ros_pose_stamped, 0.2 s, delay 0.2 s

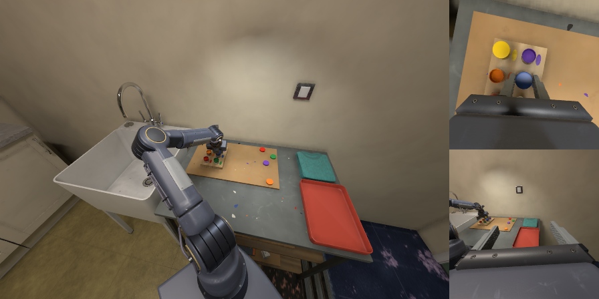R 334 -287 1225, 57 81 -10, 82 -57 5, 110. L 363 649 870, 28 33 -90, 77 -64 0, 36. Base. Head 56 43. Camera 17 70 1506, 41 61 -68, 83 -56 0
right_pose: {position: {x: 0.3344, y: -0.2870, z: 1.2252}, orientation: {x: -0.650, y: -0.358, z: -0.601, w: 0.295}}
right_gripper: {position: 0.1100}
left_pose: {position: {x: 0.3632, y: 0.6486, z: 0.8695}, orientation: {x: -0.884, y: -0.413, z: -0.200, w: 0.093}}
left_gripper: {position: 0.0363}
base: {forward: 0.0000, left: 0.0000, turn_left: 0.000}
head: {pan: 0.974, tilt: 0.746}

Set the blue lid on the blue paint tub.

right_pose: {position: {x: 0.3345, y: -0.2869, z: 1.2252}, orientation: {x: -0.650, y: -0.358, z: -0.602, w: 0.295}}
left_pose: {position: {x: 0.3632, y: 0.6468, z: 0.8648}, orientation: {x: -0.889, y: -0.410, z: -0.185, w: 0.085}}
left_gripper: {position: 0.0264}
base: {forward: -0.0002, left: 0.0000, turn_left: 0.000}
